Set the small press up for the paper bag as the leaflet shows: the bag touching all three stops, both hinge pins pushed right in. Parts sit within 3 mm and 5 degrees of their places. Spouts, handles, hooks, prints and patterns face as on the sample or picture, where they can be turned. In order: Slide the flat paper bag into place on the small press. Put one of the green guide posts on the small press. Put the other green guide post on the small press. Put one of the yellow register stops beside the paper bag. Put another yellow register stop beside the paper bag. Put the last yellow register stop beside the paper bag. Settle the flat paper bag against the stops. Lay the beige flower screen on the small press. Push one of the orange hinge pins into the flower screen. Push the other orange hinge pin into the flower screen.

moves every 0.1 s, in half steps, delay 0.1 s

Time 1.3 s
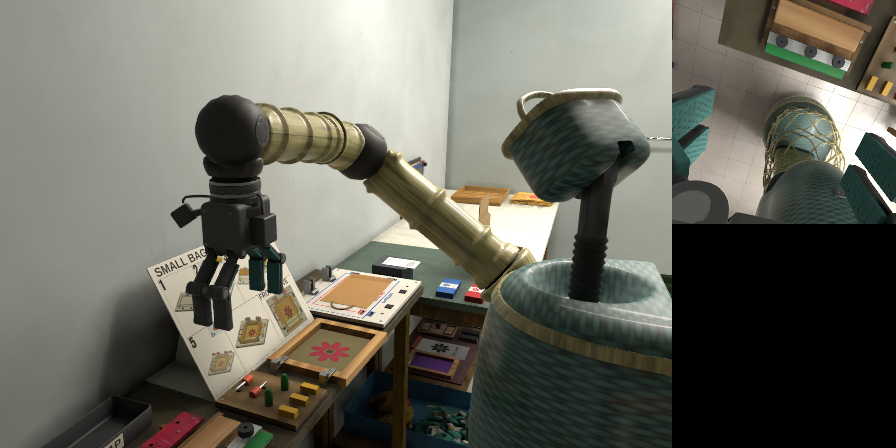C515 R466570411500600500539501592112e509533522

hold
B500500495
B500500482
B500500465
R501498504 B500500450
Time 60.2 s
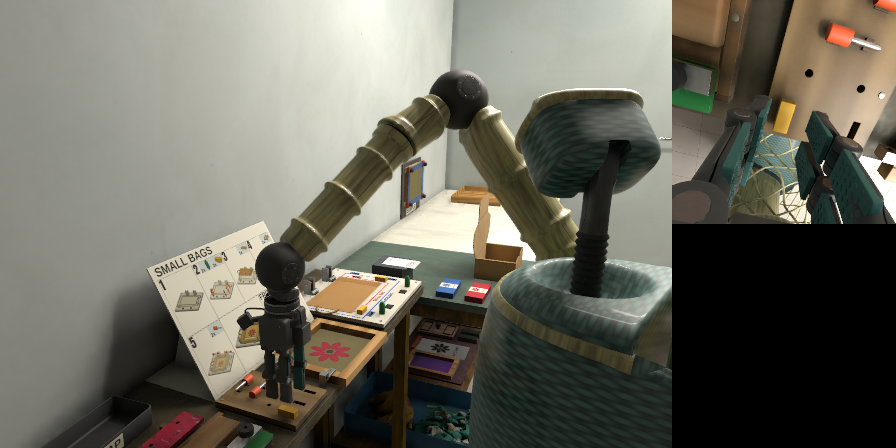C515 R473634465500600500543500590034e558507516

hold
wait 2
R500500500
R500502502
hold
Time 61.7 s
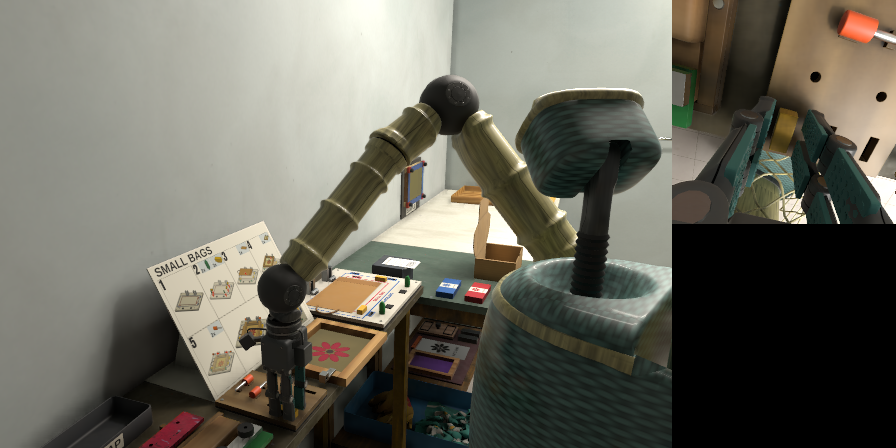C515 R473644465500600500543500590027e552510515

R498498500500498500473
hold
R500500498500500500500
hold
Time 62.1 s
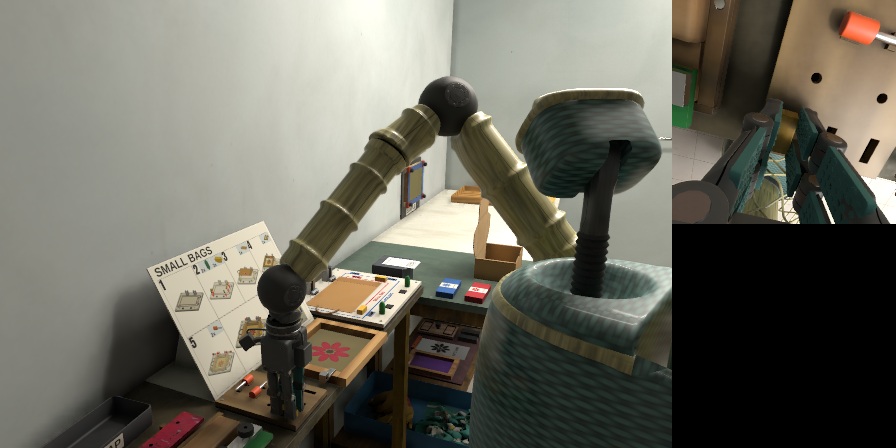C515 R473644465500600500543500590015e552511515

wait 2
R500498500
R500482500
R500462502
R503438507
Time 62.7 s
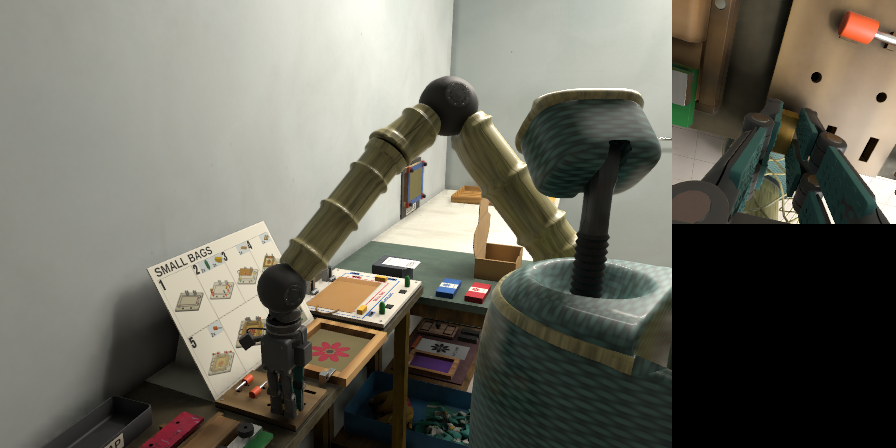C515 R473641465500600500543500590015e555509515

R504426519e546480524
R511444552e547488545
R518472586e548496562
R522490603e547502566
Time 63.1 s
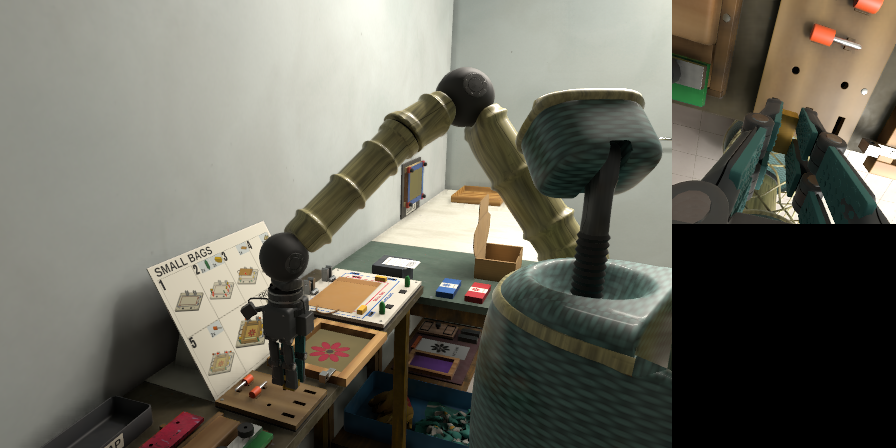C515 R475629473500600500543500590015e565506524

R522498605e545506563
R522500603e544508561
R522502603e544510559
R522502605e545512557
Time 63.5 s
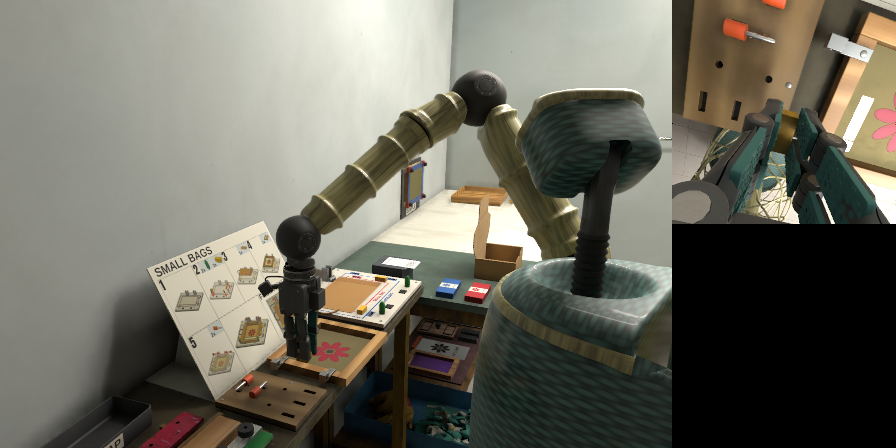C515 R480628496500600499543501590015e576508539

R522502603e545514555
R520500603
R520500603
R522500605e546518551
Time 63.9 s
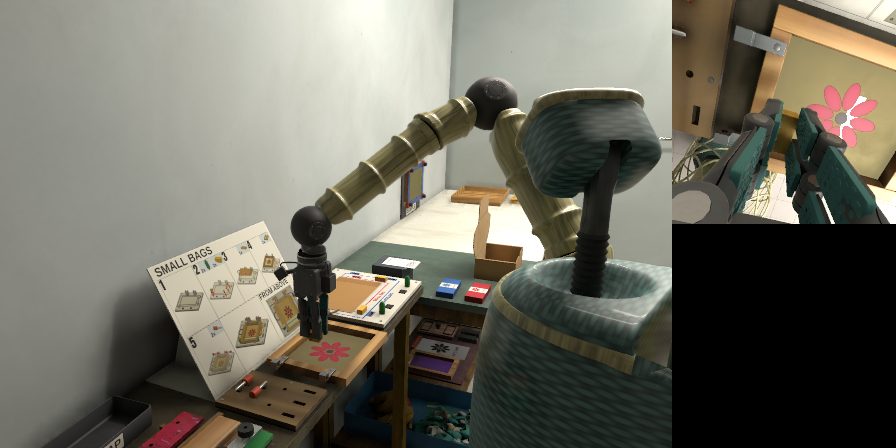C515 R484628519500600499543501590015e586511551

R522500605e546522551
R520500605e543522546
R520500603e542524542
R522500603
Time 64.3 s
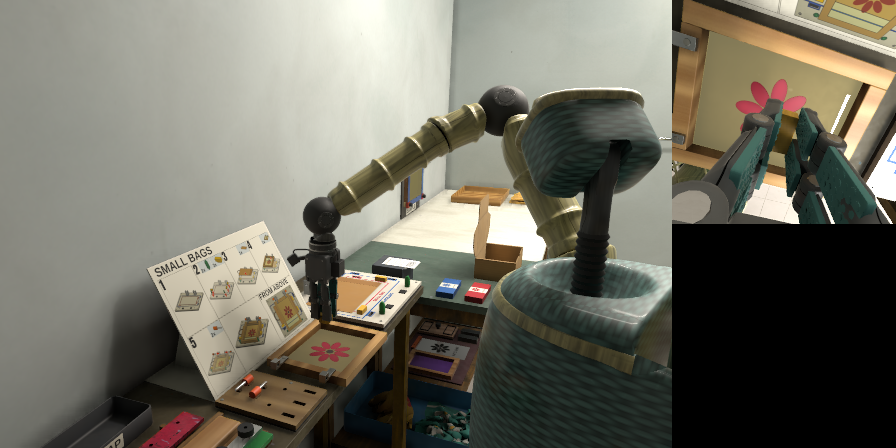C515 R489628543500600500543501590015e597517562

R520500603500500500500
R520500603e536526539
R520500603e535528536
R522500603e532526534
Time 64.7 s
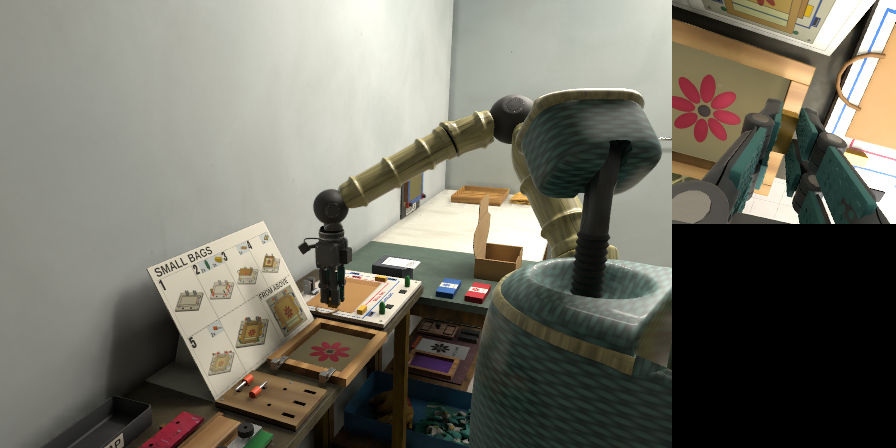C515 R494628566500600499543501590015e605523570

R520500603e528526531
R520500605e526528530
R520500603e523530528
R520500603e519528525
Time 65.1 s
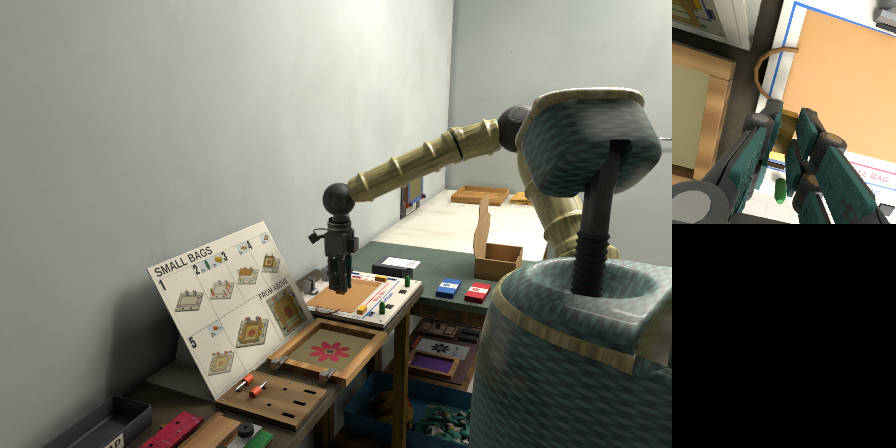C515 R499628589500600499543501590015e612529577

R520502603e515528524
R520500603e513528525
R520500603e511530525
R520500603e505530522
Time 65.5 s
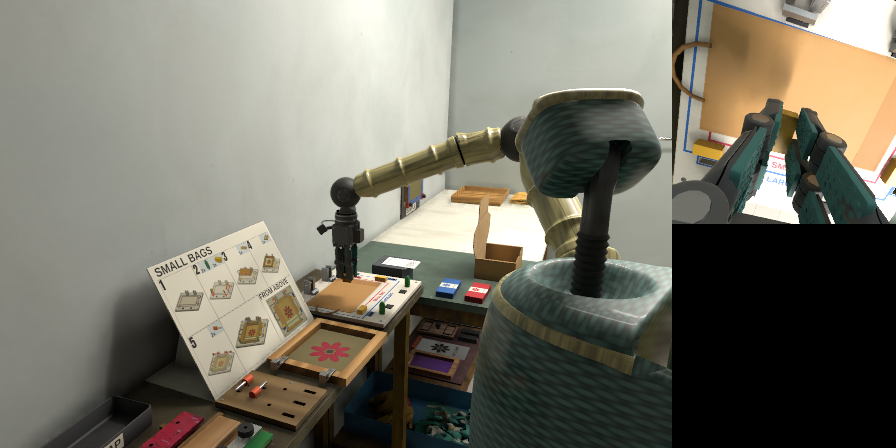C515 R504628612500600499543501590015e615536583

R520500603e502530521
R520500603e497532522
R518502602e493532521
R517518592e489534520
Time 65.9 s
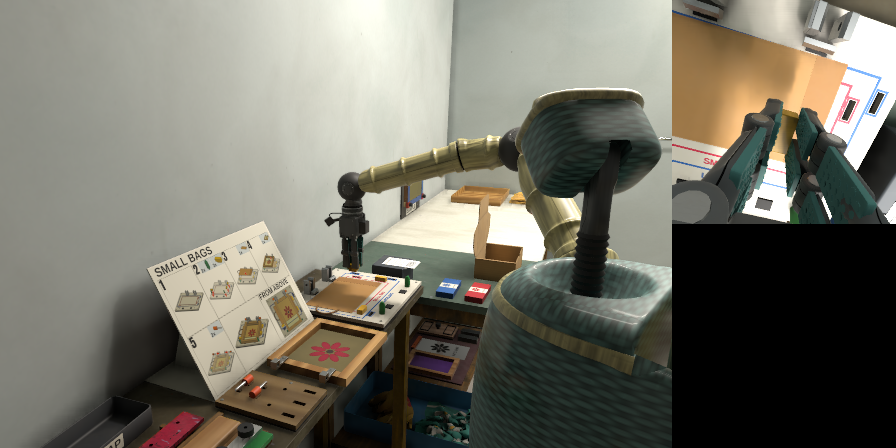C515 R509629635500600499543501590015e615543588

R514532577e487536520
R509542545
R503540515
R498522498
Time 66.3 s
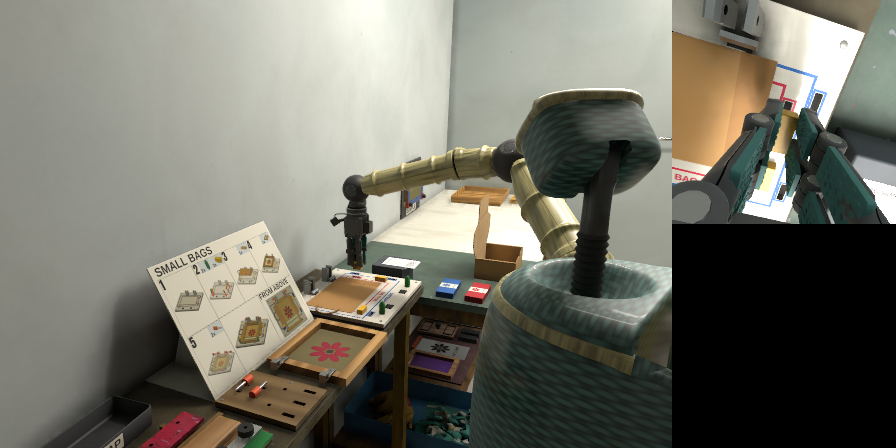C515 R512636649500600499543501590015e613549591

R499506496
R498500498
hold
hold
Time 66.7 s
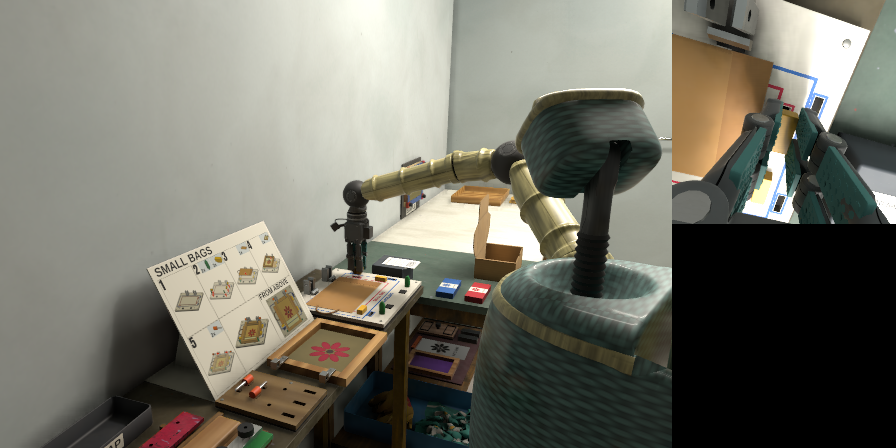C515 R512638649500600500543500590015e613550591

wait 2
R500498498
hold
R498498498
R498498498
hold
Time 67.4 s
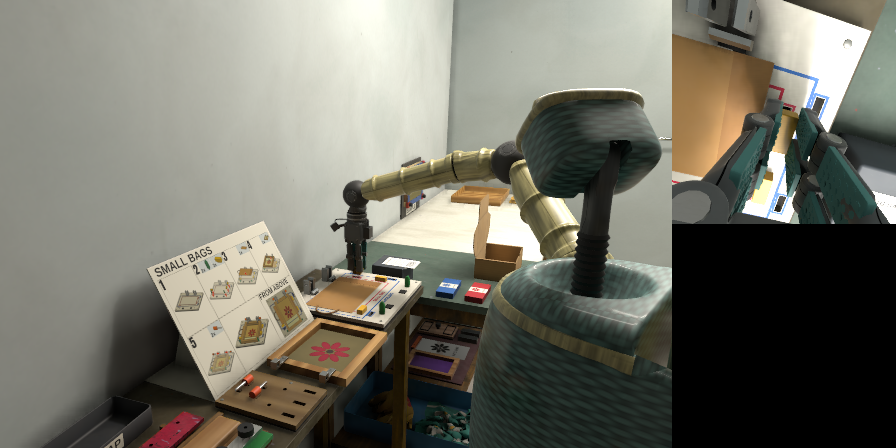C515 R511638648500600500543500590015e613549591

R500502498
R498510500
R496516499
R496518499
R498516498
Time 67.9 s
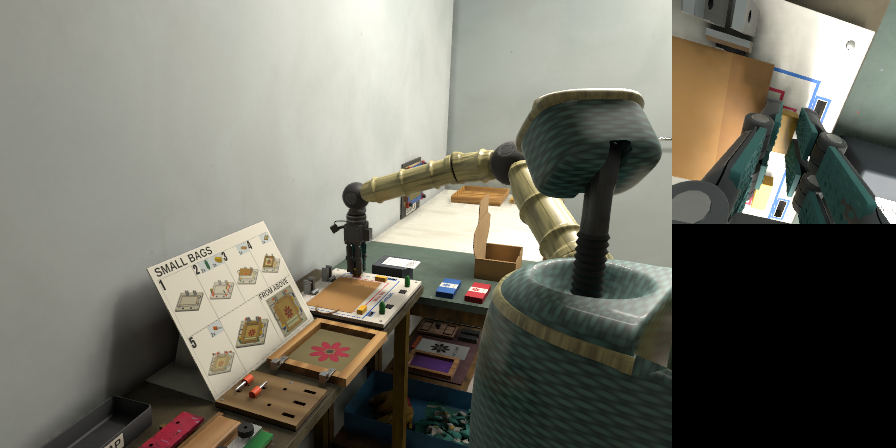C515 R511641649500600500543500590015e612550592

R500520498
R500528498
R500526498
R500526498
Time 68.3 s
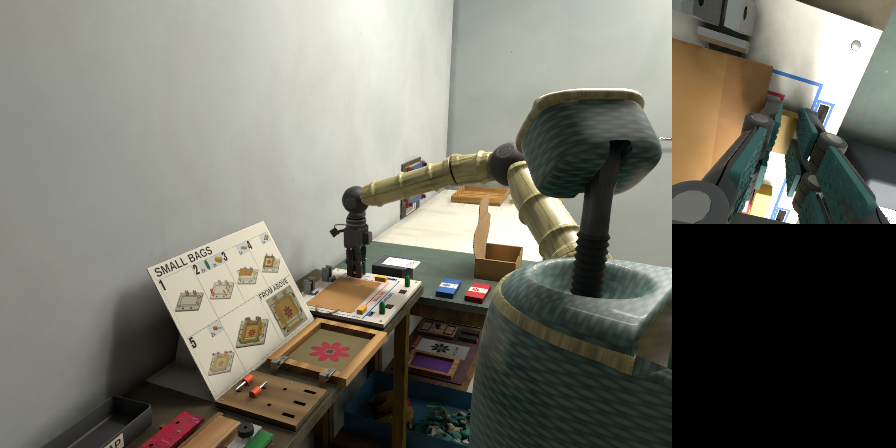C515 R511642649500600500543500590015e612551592

R500528498
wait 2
R500516498e503510507
R500506498498500500513e505506503
R500502498e502504502
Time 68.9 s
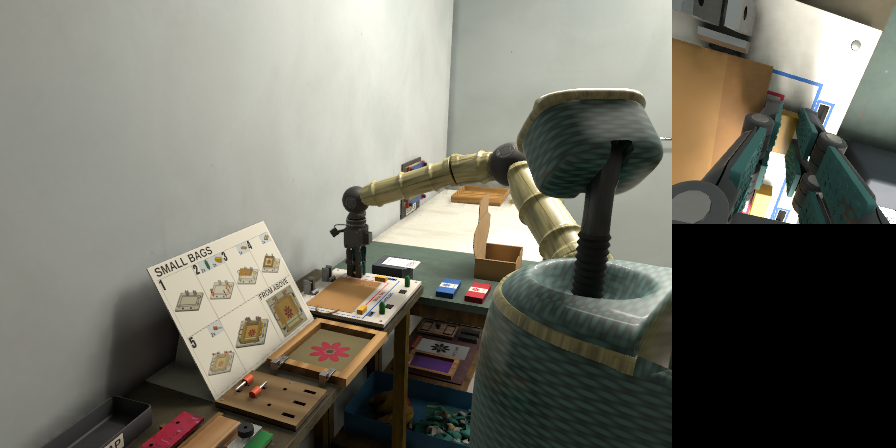C515 R511643649500600500543500590015e612551592

hold
hold
R502494498
R502480500
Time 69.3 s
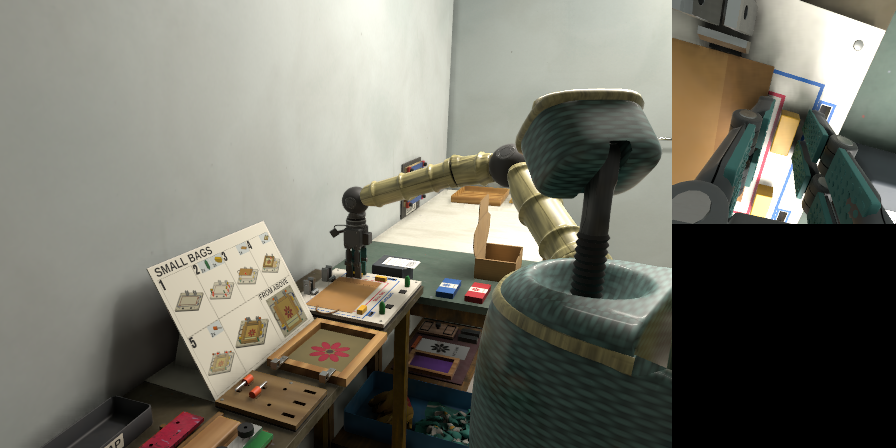C515 R511643648500600500543500590028e612551592

R497460497
R480446481
R459446464500500500540
R440466448500500498540e461480483
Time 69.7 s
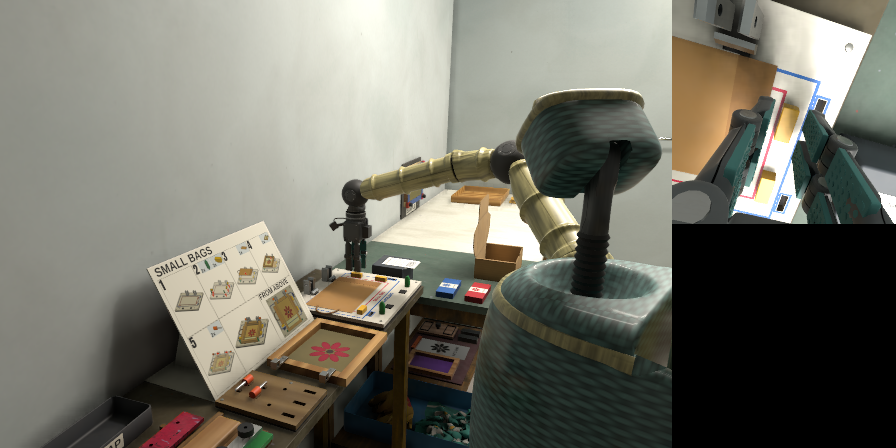C515 R509634646499600500543501590028e610547589

R429488439500500498540e450488485
R424500436500500500540e444490484
R422500434500500502538e443492481
R421500429e441492479
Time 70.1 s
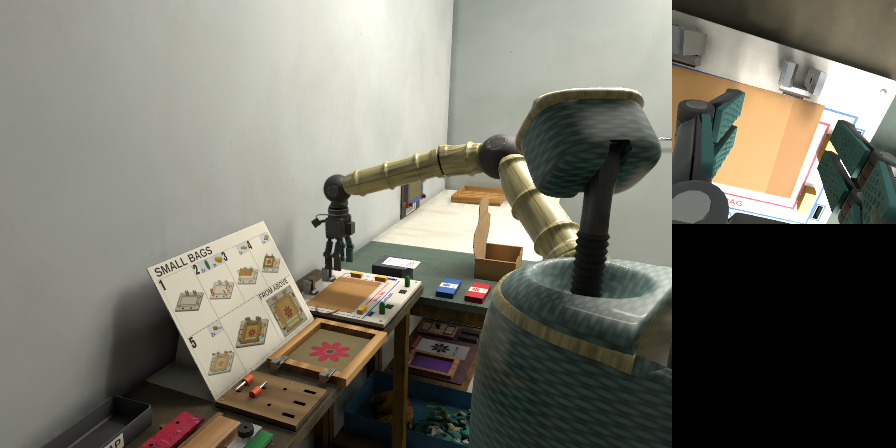C515 R493631633500600500543500590095e598544586

R424504434e439496480
R433524442500500500500e444504486
R449546454e453514492
R473562476e469522501
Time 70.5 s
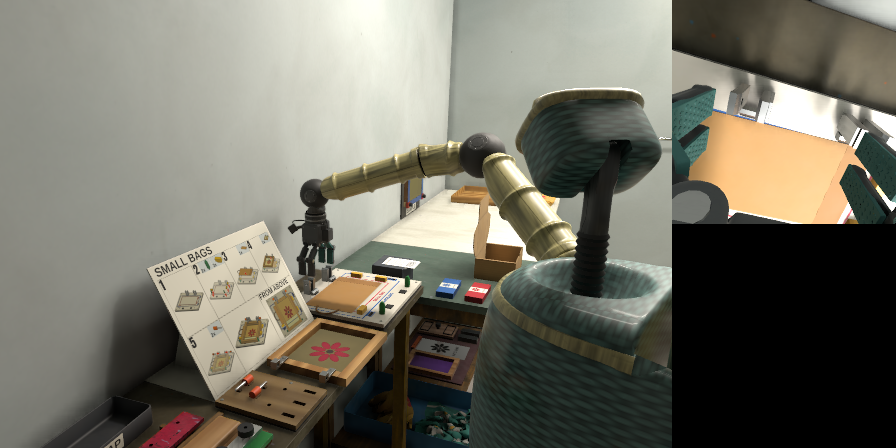C515 R477635619500600500543500590111e586545582

R491562494e484524509
R500548500e494520511
R502532498e500514508
R510514494
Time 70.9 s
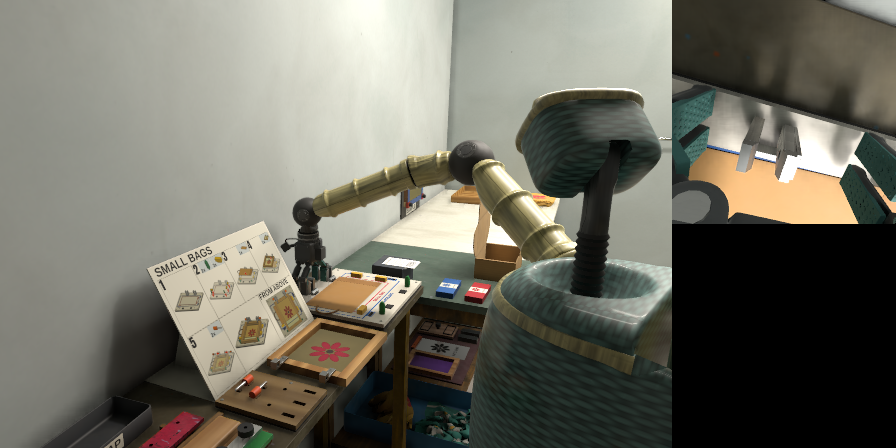C515 R475647618500600499543501590111e583549584

R521504490
R523498489
R521498488
R514500493
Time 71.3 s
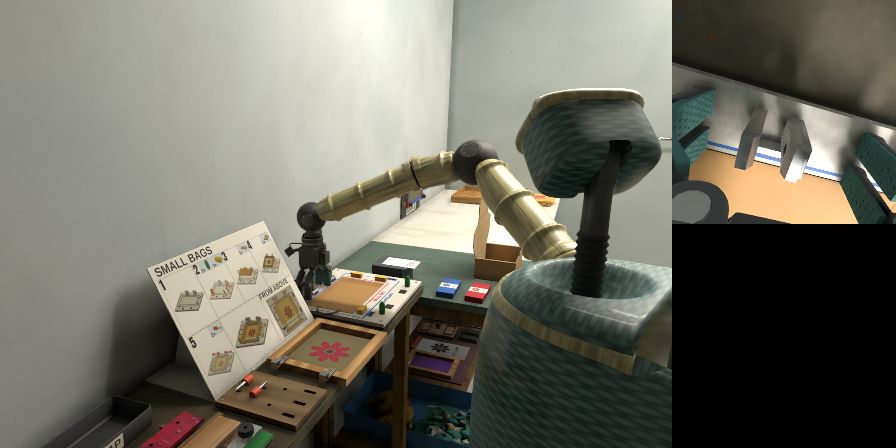C515 R479648616500600500543501590111e588547584

hold
R502500500
R502500500
hold
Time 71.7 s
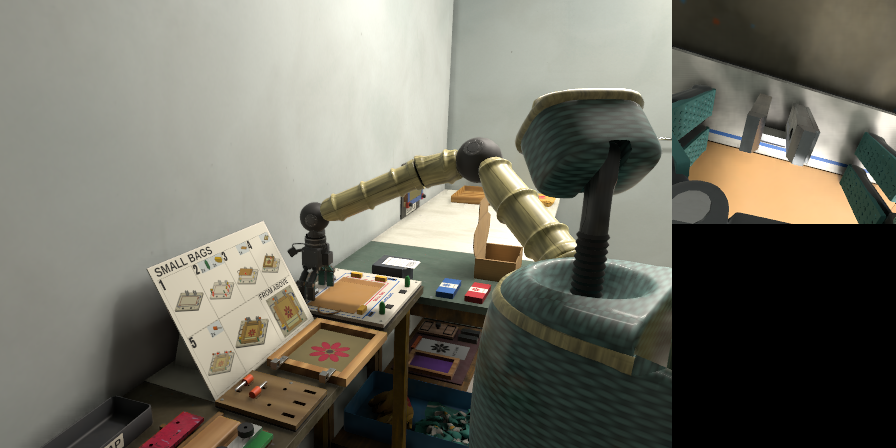C515 R480648615500600500543500590112e588547584

hold
R498500500
hold
hold
R500502500
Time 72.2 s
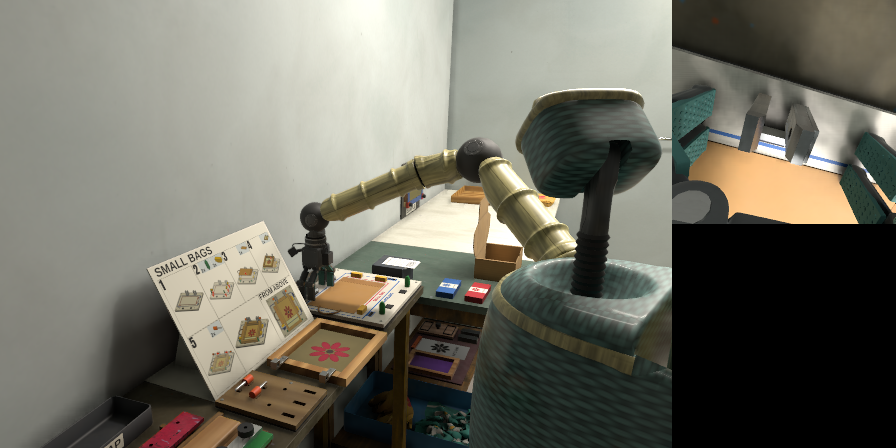C515 R480648615500600500543500590112e588547584

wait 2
R498496500
R496490499
R489494504
R482500506
R487508505
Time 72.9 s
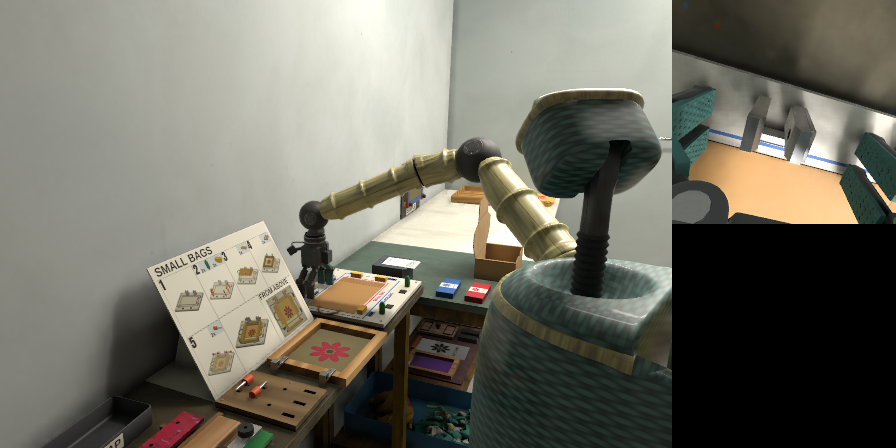C515 R479647616500600499543501590111e586547584

R496512501
R502508498
R507504495
R511504494
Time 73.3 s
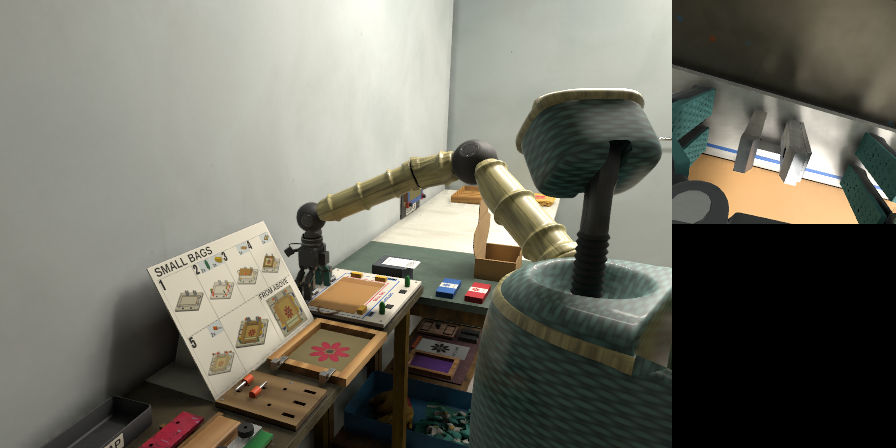C515 R478648616499600500543500590112e586548584

R516504493
R514504493
Re507504506
hold
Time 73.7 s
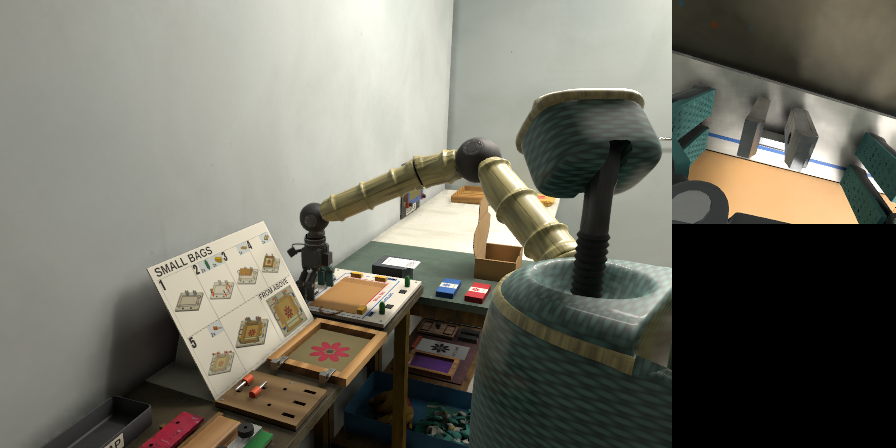C515 R480648615499600500543500590112e588547584

hold
R500488500
R500474498500498498500
R515468489500492500500
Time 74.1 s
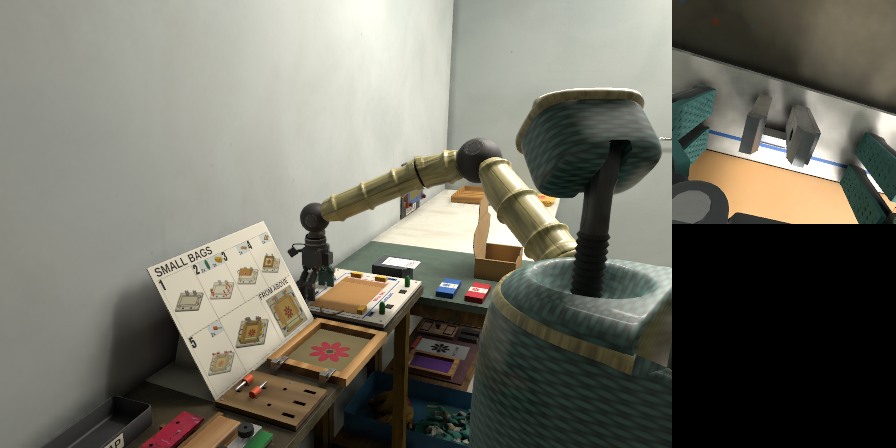C515 R480647615500600500543500590111e589546584

R536472477500484500500
R555472465500474500500e565476504
R559470456500468502460e576478507
R540478460499464504460
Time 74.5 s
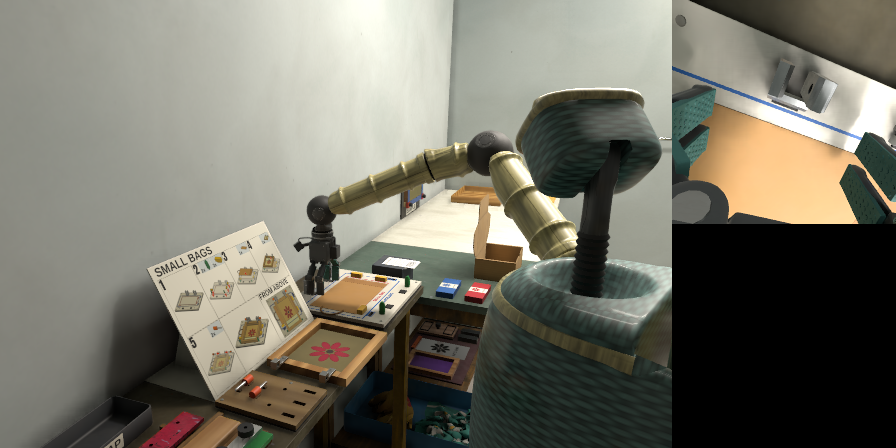C515 R489641610499600500529500596111e602541584

R516490467501462506460
R498500471500462508460
R496500472498464510460
R497498475498464510460e527520516
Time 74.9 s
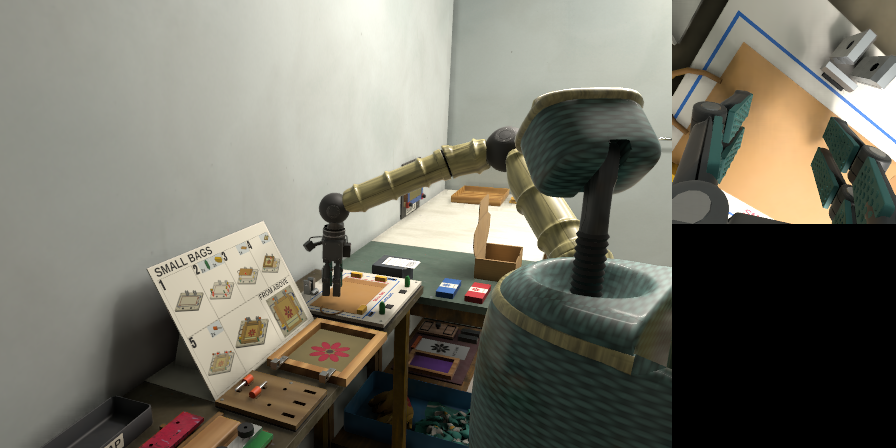C515 R492639602494600500501500600046e609541586

R499500475498464508481e527522518
R498500473498462510500
R494498470496462509500
R494498470496464509500
